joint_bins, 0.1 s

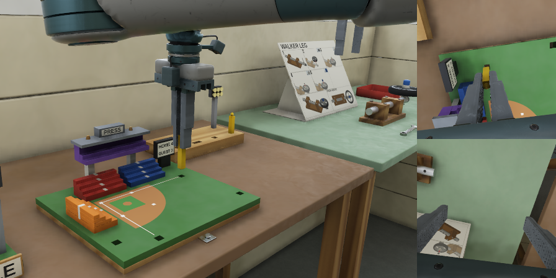R joints 83 79 -66 112 -85 106 -146, 472 -501 266, 0 0 -100, 0 100 0, 128. L joints 81 40 -89 114 -98 88 -22, 545 178 101, 0 0 -100, -100 9 0, 11. Torso joints 714. Base. Camera -19 803 367, 59 -75 -29, -78 -63 4

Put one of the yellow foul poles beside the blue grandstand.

128 128 128 128 128 128 128 255 128 128 128 128 128 128 128 0 128 128 128 128
